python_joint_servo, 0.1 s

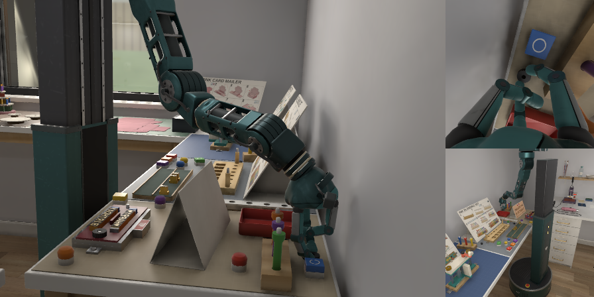R joints 26 23 61 31 -41 138, 568 -185 20, 18 0 -98, -98 0 -18, 33, tips 0 30 107, 19 11 154, -19 11 154. Torso joints 826. Base. Camera 651 -990 372, -32 92 -20, 94 34 4
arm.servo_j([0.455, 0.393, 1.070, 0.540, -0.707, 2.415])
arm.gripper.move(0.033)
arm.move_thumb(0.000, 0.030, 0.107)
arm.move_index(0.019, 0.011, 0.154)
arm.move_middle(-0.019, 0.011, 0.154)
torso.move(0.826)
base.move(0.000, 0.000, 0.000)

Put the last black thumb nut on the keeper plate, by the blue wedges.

arm.servo_j([0.455, 0.393, 1.073, 0.537, -0.711, 2.418])
arm.gripper.move(0.018)
arm.move_index(0.004, 0.002, 0.147)
arm.move_middle(-0.005, 0.002, 0.148)
